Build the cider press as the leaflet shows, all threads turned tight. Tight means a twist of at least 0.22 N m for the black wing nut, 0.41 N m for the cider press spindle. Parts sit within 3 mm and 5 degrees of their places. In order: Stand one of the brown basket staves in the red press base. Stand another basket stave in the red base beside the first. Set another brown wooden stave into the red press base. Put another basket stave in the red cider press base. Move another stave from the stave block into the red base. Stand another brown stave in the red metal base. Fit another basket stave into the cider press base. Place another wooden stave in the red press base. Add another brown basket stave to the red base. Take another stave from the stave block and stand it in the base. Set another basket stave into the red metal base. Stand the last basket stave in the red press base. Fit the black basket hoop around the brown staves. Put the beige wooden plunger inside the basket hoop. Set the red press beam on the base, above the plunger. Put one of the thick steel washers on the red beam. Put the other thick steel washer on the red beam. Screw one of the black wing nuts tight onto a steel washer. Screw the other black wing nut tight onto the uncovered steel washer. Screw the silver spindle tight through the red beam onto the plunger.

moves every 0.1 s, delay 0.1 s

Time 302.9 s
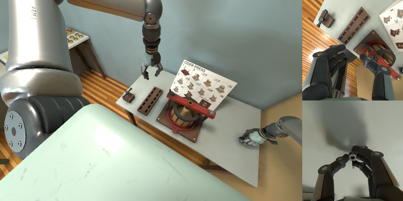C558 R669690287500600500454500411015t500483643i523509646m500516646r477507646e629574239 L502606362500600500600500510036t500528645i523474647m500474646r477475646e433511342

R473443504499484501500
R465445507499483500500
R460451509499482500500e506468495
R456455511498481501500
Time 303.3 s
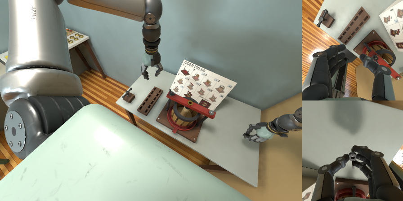C558 R659667290500600499474500403015t500483643i523509646m500516646r477507646e636557229 L502606362500600500600500510036t500528645i523474647m500474646r477475646e433511343

R452459511498481501500
R449461512499482500500
R448464512499483500500
R446465513499483500500e491473521
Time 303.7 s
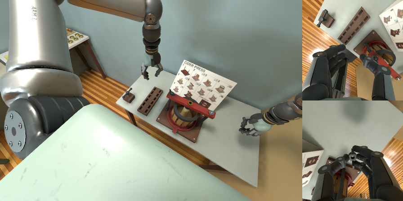C558 R639649295501600498502498400015t500483643i523509646m500516646r477507646e637546229 L502606362500600500600500510036t500528645i523474647m500474646r477475646e434511343

R447466513499484500500e488470525
R447466513499485501500e485468526
R447466513498484501500e482470528
R448468513498483500500e478470530
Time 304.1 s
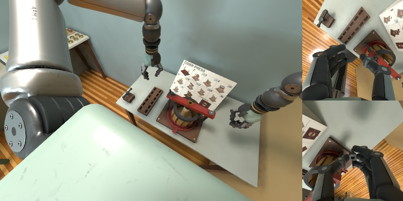C558 R616634301501600497527497404015t500483643i523509646m500516646r477507646e633533237 L502606362500600500600500510036t500528645i523474647m500474646r477475646e434511343

R447471513499482500500e475470530
R451478511499481500500e476478528
R466495507499486500500e483493522
R481509504500492500500
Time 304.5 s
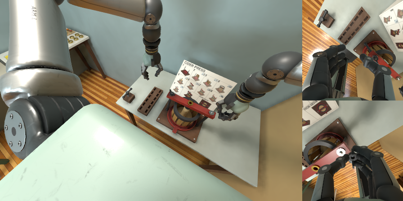C558 R594622307503600496551495414015t500483643i523509646m500516646r477507646e623521249 L502606362500600500600500510036t500528645i523474647m500474646r477475646e434511343

R494510501500497500500
R499504500
R500501498
hold
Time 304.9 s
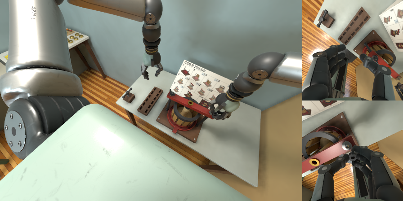C558 R589625309504600495558494419015t500483643i523509646m500516646r477507646e620522253 L502606362500600500600500510036t500528645i523474647m500474646r477475646e434511343

hold
hold
hold
Rt500534480m500480491
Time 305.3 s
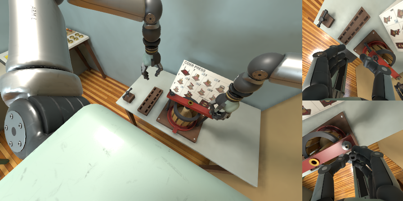C558 R589625308504600495558494419015t500483643i523509646m500516646r477507646e621522253 L502606362500600500600500510036t500528645i523474647m500474646r477475646e434511343

R501500499
R502500499
hold
hold
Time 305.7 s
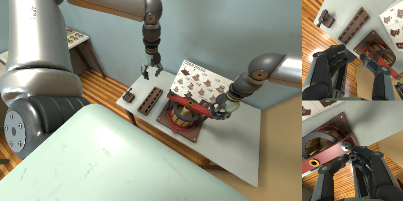C558 R589626309504600495558494418015t500483643i523509646m500516646r477507646e620522253 L502606362500600500600500510036t500528645i523474647m500474646r477475646e434511343

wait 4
R502502506
R503504513501500500500
R503505512
R502505508
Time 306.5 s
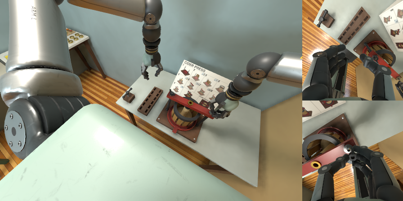C558 R590627312503600496558494418015t500483643i523509646m500516646r477507646e620523255 L502606362500600500600500510036t500528645i523474647m500474646r477475646e434511343

R501506503
R501506500500502500500
R500503498500511500500
R500501499501522500500
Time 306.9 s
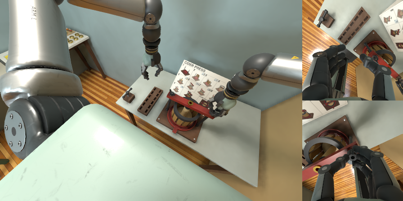C558 R591629314503600496557495418015t500483643i523509646m500516646r477507646e619525257 L502606362500600500600500510036t500528645i523474647m500474646r477475646e434511343

R500501499500537500500
R500501499500548500500
R500501499500552501500e503504498
R500501499500554501500
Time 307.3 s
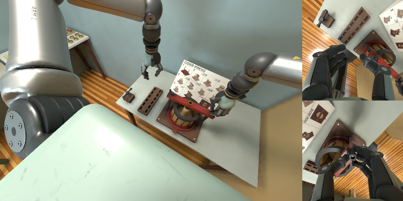C558 R591629314501600495510495401015t500483643i523509646m500516646r477507646e621529256 L502606362500600500600500510036t500528645i523474647m500474646r477475646e434511343

R500501499500554500500e505507496
R500501499500554500500
R500501499500554501500t500533481i500479489e505503494
R500501499500554501500
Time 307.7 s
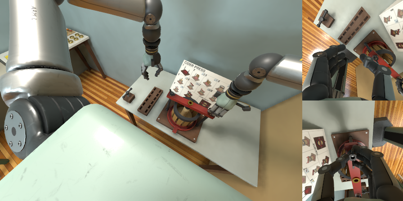C558 R591630314496600496436494424015t500483643i523509646m500516646r477507646e623531254 L502606362500600500600500510036t500528645i523474647m500474646r477475646e434511343

R500501499500555500500
R500501499500552500500e506510494
R500501499500543501500e503499495
R500501500501531501500
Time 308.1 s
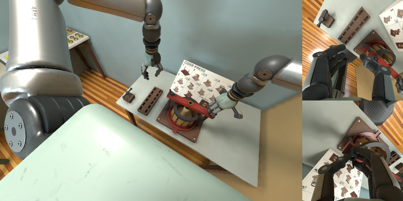C558 R591630314494600500401494491015t500483643i523509646m500516646r477507646e626533251 L502606362500600500600500510036t500528645i523474647m500474646r477475646e434511343

R500499500500517500500
R500497500
R500497500
hold
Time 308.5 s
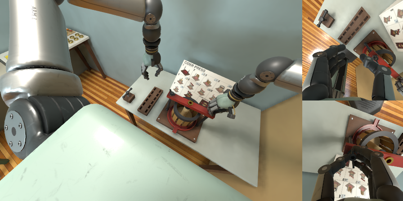C558 R591629314493600502402493521015t500483643i523508646m500516646r477507646e626532250 L502606362500600500600500510036t500528645i523474647m500474646r477475646e434511343

hold
R499498499t500526487i500484492m500484493r500484492
R499499499t500509497i500494498m500494498r500494498e497496503
R498498499500500499500t500499500i500501500m500501500r500501500e496496505
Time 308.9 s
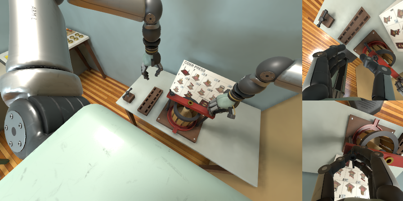C558 R591629314493600502402493521015t500483643i523508646m500516646r477507646e626532249 L502606362500600500600500510036t500528645i523474647m500474646r477475646e434511343

R497498499
R496498500499500498500i500501500m500501500
R496498500t500501499i500501500m500501500r500501500
R496497499500499498500t500499499i500503500m500503500r500503500
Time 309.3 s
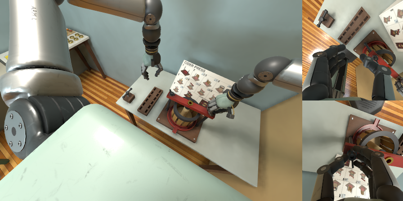C558 R590629314495600502402495521020t500479644i523510646m500517646r477508646e625531251 L502606362500600500600500510036t500528645i523474647m500474646r477475646e434511343

R495497499500499498500t500495499i500509500m500507500r500509500
R495497499499500498500t500490499i500516500m500511500r500516500
R496497500t500486500i500517501m500513501r500519501e493492507
R497498500500500499500t500486500i500514501r500515501e493490506
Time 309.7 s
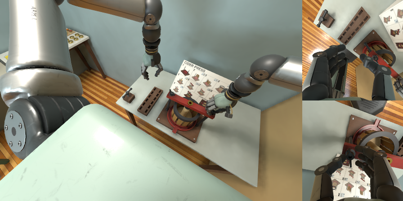C558 R588629314498600501402498520033t500473644i523517646m500523646r477516646e624530253 L502606362500600500600500510036t500528645i523474647m500474646r477475646e434511343

R498498498500500498500t500493500i500508500m500505500r500509500e495493504
R496499490t500500501m500501500e499495499
R493499484t500504501m500499500
R484499486t500505501
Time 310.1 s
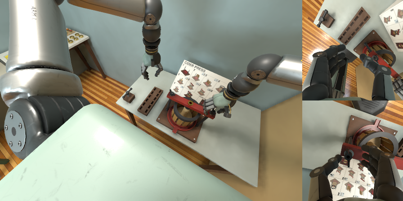C558 R587628313500600500402500520052t500463644i523530647m500532646r477530647e622526253 L502606362500600500600500510036t500528645i523474647m500474646r477475646e434511343

R476500493
R475500506t500502500
R480500518
R492500525t500503499
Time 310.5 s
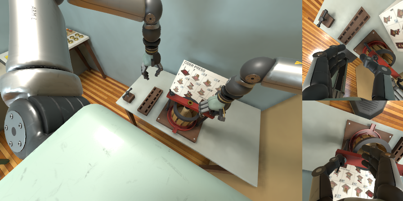C558 R579628311500600500402500520049t500465645i523531646m500531647r477531647e620526257 L502606362500600500600500510036t500528645i523474647m500474646r477475646e434511343

R505499525500499500500t500504499
R518499516500493500500
R526500503501487501500
R526500487501483501500e512494484
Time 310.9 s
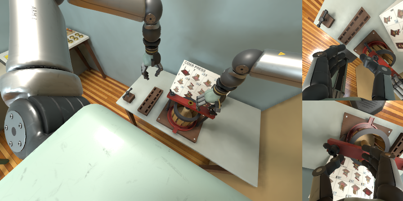C558 R580628320500600500401500516044t500469644i523531646m500531647r477531647e616527261 L502606362500600500600500510036t500528645i523474647m500474646r477475646e434511342

R521500475500482500500t500498500
R510500468500481500500t500497501
R497500466500481500500
R483500473500481500500t500497501
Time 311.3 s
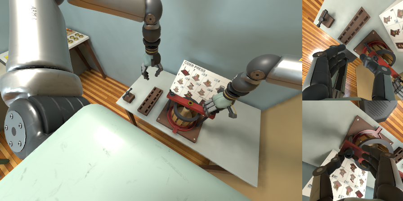C558 R588628312500600500401500490044t500469644i523531646m500531647r477531647e622525253 L502606362500600500600500510036t500528645i523474647m500474646r477475646e434511343

R475500483500481500500
R476499499500482500500
R481499512500482500500
R492500519500481500500t500502499
